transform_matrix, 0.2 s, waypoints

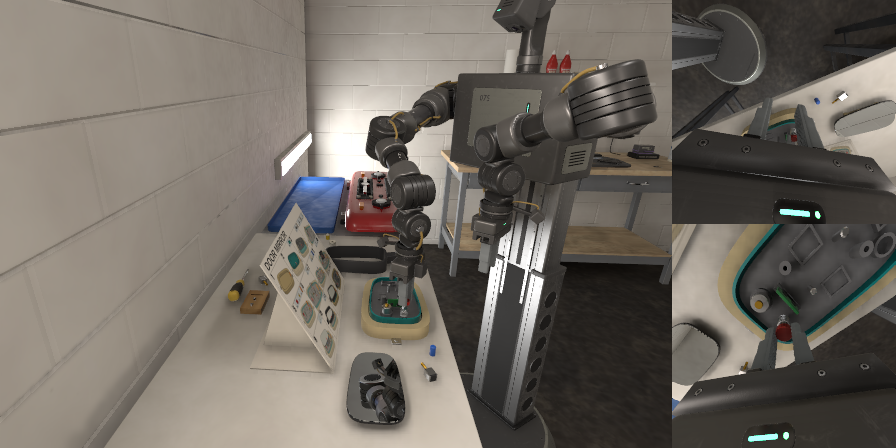R 490 63 86, 0 0 -100, -90 -43 0, 21. L 368 200 213, 1 0 -100, 95 32 1, 32. Base. Camera 1093 736 625, -47 -81 -35, -86 51 0
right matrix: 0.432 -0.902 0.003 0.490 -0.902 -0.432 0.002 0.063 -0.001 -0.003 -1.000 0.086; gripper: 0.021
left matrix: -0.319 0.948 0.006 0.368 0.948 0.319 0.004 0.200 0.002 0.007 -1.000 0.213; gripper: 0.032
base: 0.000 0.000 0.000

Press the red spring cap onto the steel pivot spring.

right matrix: 0.432 -0.902 0.003 0.490 -0.902 -0.432 0.002 0.063 0.000 -0.003 -1.000 0.085; gripper: 0.000
